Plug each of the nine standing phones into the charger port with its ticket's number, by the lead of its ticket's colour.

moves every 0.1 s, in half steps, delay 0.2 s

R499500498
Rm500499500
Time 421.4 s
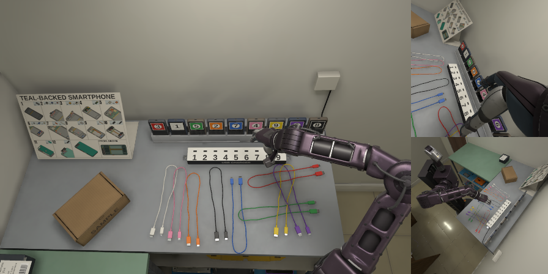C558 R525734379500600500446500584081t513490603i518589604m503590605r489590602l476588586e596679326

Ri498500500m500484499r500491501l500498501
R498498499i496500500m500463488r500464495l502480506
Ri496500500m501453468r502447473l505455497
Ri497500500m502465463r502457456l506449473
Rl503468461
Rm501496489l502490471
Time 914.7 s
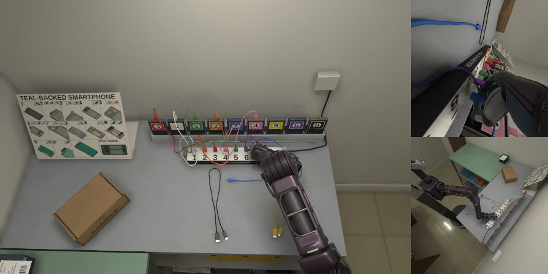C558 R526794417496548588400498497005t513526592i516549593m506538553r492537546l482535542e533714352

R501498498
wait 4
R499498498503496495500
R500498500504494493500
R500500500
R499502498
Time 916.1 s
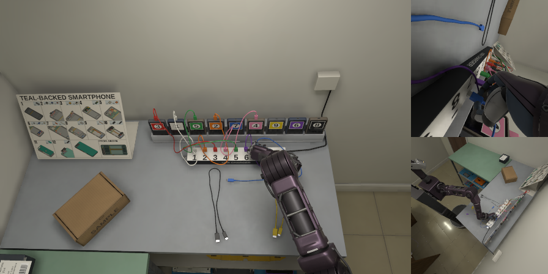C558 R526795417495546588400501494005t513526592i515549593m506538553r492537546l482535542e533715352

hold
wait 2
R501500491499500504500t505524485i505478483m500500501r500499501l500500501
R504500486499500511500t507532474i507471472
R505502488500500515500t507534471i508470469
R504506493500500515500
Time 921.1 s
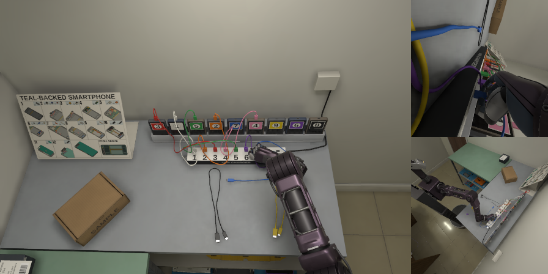C558 R528797416487545588401486492000t510535588i514558592m506538553r492536547l481535543e537721354

hold
hold
R499498496
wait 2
R496496495t509522481i508465474m500500501
R493496496t506511492i505474487m500499504r500499503l500500501
Rt504495500i501491497m500499508l500499503
Rt504490502i500499499r500499505l501498504
Rt504492501m500500505
Rt503493501m500500503r500500502l500500502
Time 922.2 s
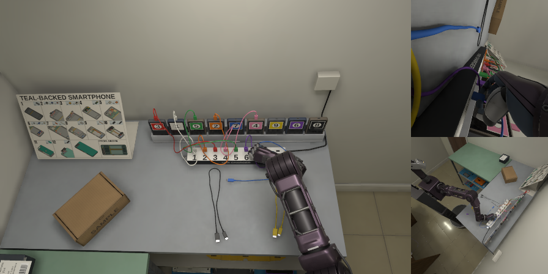C558 R526797416487545588401486492003t512529590i515553592m506537558r492535550l481534545e537720354

Rt501497500i500501499r500500502l500500501
Rt499500500l500500501
R499500498r500500502l500500501
R501496491t499501500l500500501
R503488476l500500501
R504478459498496492500r500499501
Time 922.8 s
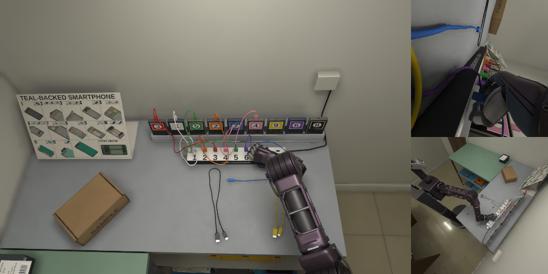C558 R527797416486545588401486492011t515523591i515556591m506537562r492534554l482533548e537720354

R504468444492488480500i500499501e481444481
R503466443485482465500l501499501e472430471
R501468449482478455500
R499472456480478448500
R496474461480478443500
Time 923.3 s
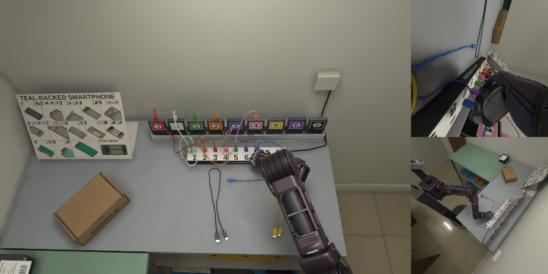C558 R528791406487553584401501484010t514523591i515556592m506537562r492533556l482533550e533711351

R497476463484480442500
R497476463486480441500
R498478465488480441500
R496478466490482440500
R493484471492482440500
